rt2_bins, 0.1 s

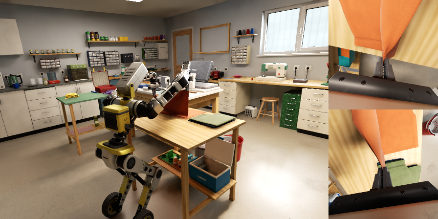R 511 -244 254, 2 0 -100, 97 -24 2, 3. L 586 192 157, 2 0 -100, -97 24 -2, 4. Base. Camera -891 -1073 549, 76 59 -27, 60 -80 -5

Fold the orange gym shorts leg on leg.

0 131 127 124 128 126 128 255 131 128 126 128 126 128 255 128 128 128
